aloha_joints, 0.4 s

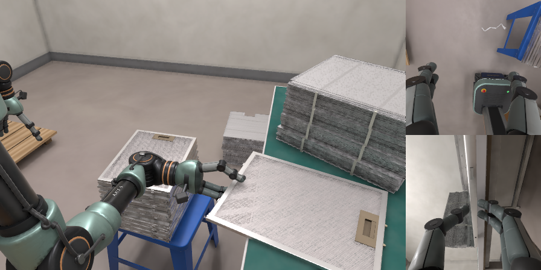R joints -8 14 90 -76 -88 -82, 375 -557 756, 3 -100 0, 0 0 -100, 14, tips 0 -16 145, 12 15 146, -12 15 146. L joints 24 0 77 0 -101 90, 545 238 655, 0 0 -100, 0 -100 0, 126, tips 0 75 145, 12 -74 147, -12 -74 147. Torso joints 591. Camera -167 -625 1255, 80 22 -56, 26 -97 -1
[0.419, 0.000, 1.345, -0.001, -1.765, 1.570, 1.00, 0.000, 0.075, 0.145, 0.012, -0.074, 0.147, -0.012, -0.074, 0.147, -0.136, 0.245, 1.575, -1.330, -1.540, -1.439, 0.11, 0.000, -0.016, 0.145, 0.012, 0.015, 0.146, -0.012, 0.015, 0.146, 0.591]

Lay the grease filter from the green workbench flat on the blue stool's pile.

[0.419, 0.000, 1.345, -0.001, -1.764, 1.570, 1.00, 0.000, 0.075, 0.145, 0.012, -0.074, 0.147, -0.012, -0.074, 0.147, -0.136, 0.244, 1.575, -1.331, -1.539, -1.439, 0.00, 0.000, -0.008, 0.146, 0.012, 0.006, 0.147, -0.012, 0.006, 0.147, 0.591]
